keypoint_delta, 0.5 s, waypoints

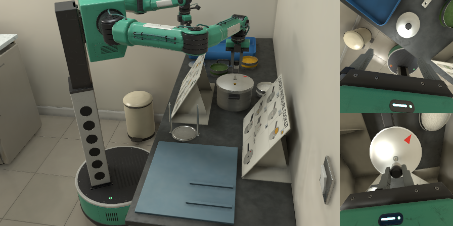R 295 782 1601, 0 100 0, 98 0 -19, 26. L 58 802 2103, 0 100 0, 28 0 -96, 110. Base. Camera 1877, -3 55 83, 100 5 0

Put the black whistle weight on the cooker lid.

R498524498525499497473500507 L500500499 B500500500
